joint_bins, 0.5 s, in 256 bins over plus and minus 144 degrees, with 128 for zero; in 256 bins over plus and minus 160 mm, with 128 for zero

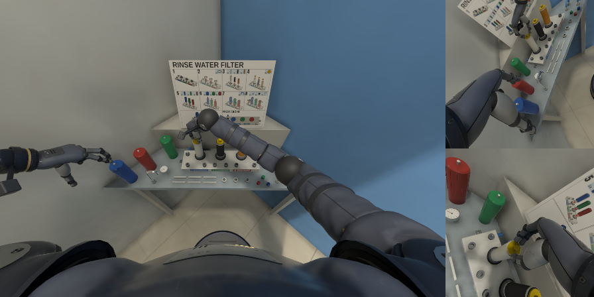R joints 49 0 -60 76 29 -68 21, 565 125 185, 0 0 -100, 77 64 0, 25, tips 15 27 125, 23 66 126, 7 67 126, -10 41 66, -21 39 60. L joints 34 114 -63 117 135 -30 -61, 350 445 280, 1 0 -100, -78 63 0, 96, tips 15 12 123, 23 -104 125, 7 -106 125, -10 -40 66, -21 -39 60. Torso joints 887. Base. Head 0 55. Camera 122 0 738, 57 0 -82, 0 -100 0

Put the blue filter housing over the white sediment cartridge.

125 140 130 146 132 122 129 65 128 128 128 128 128 128 128 128 128 128 128 128 128 128 128 126 113 132 115 119 126 122 195 128 120 129 128 136 128 128 137 128 128 128 128 128 128 128 127 128 128 128 128 128
